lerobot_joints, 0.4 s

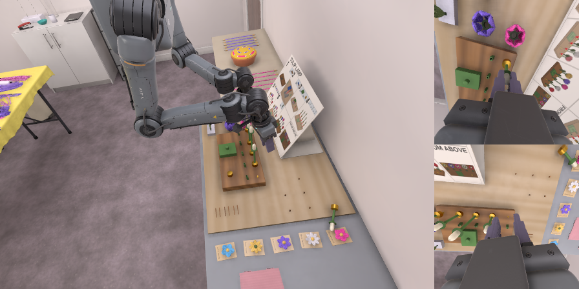R joints -18 -2 6 119 1 -91 -21, 363 -280 210, 18 -2 -98, 25 -97 6, 30. L joints 4 -3 -55 86 57 -91 92, 321 -31 143, 0 0 -100, 100 8 0, 12. Torso joints 647. Base. Camera 214 -925 928, -4 69 -72, 99 -8 -13
{"right_j1.pos": -17.6, "right_j2.pos": -1.9, "right_j3.pos": 5.6, "right_j4.pos": 118.6, "right_j5.pos": 0.8, "right_j6.pos": -90.7, "right_j7.pos": -21.5, "right_grip.pos": 32, "left_j1.pos": 3.9, "left_j2.pos": -3.4, "left_j3.pos": -55.3, "left_j4.pos": 85.9, "left_j5.pos": 57.5, "left_j6.pos": -91.5, "left_j7.pos": 92.4, "left_grip.pos": 13, "t1.pos": 647.4, "forward.pos": 0.0, "left.pos": 0.0, "turn_left.pos": 0.0}

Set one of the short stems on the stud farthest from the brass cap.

{"right_j1.pos": -17.6, "right_j2.pos": -1.6, "right_j3.pos": 5.3, "right_j4.pos": 118.5, "right_j5.pos": 1.8, "right_j6.pos": -90.6, "right_j7.pos": -22.0, "right_grip.pos": 32, "left_j1.pos": 3.1, "left_j2.pos": -4.3, "left_j3.pos": -54.0, "left_j4.pos": 84.9, "left_j5.pos": 56.9, "left_j6.pos": -90.1, "left_j7.pos": 91.7, "left_grip.pos": 0, "t1.pos": 648.0, "forward.pos": 0.0, "left.pos": 0.0, "turn_left.pos": 0.0}
